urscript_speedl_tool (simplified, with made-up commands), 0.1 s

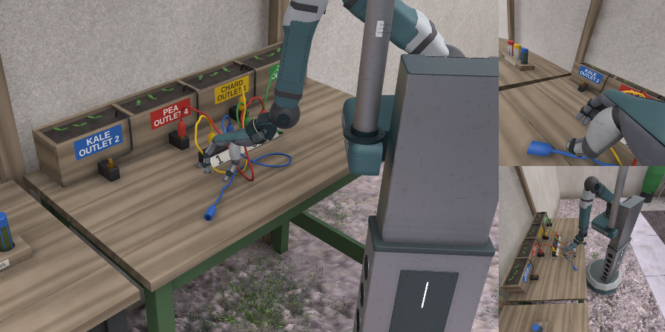R -73 838 1299, -32 91 -28, -83 -13 54, 37, tips 15 21 124, 21 73 126, 4 73 126. Base. Camera 1783, 1 53 85, 100 -1 0

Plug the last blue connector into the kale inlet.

speedl(in_tool([-0.012, -0.012, 0.088, 0.05, -0.05, -0.08]), a=5)
rq_move(157)
set_thumb([0.000, 0.000, 0.000])
set_index([0.000, 0.000, 0.000])
set_middle([0.000, 0.000, 0.000])
set_base([0.000, 0.000, 0.00])
